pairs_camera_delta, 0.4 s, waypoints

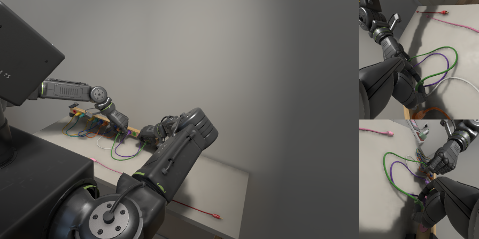R -150 107 1005, -19 65 74, -89 -43 15, 2, tips 14 28 90, 16 48 91, 6 38 55, -9 36 48, -18 34 44. L -261 66 1000, -8 74 67, -93 -29 20, 2, tips 15 -27 91, 16 -47 92, 6 -37 55, -8 -35 49, -18 -34 44. Base. Camera 647, 16 -85 -50

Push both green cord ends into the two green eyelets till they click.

R: position x=+0 y=-1 z=+3 rotation rx=+0.0 ry=+0.1 rz=+0.3 grip=-2 thumb thumb_x=+0 thumb_y=+3 thumb_z=-1 index index_x=+1 index_y=-3 index_z=-2 middle middle_x=+0 middle_y=+0 middle_z=+0 ring ring_x=+0 ring_y=+0 ring_z=+0 little little_x=+0 little_y=+0 little_z=+0 | L: position x=+0 y=+0 z=+0 grip=-2 thumb thumb_x=+0 thumb_y=-3 thumb_z=-1 index index_x=+1 index_y=+4 index_z=-2 middle middle_x=+0 middle_y=+0 middle_z=+0 ring ring_x=+0 ring_y=+0 ring_z=+0 little little_x=+0 little_y=+0 little_z=+0 | base forward=+0 left=+0 turn_left=+0.0
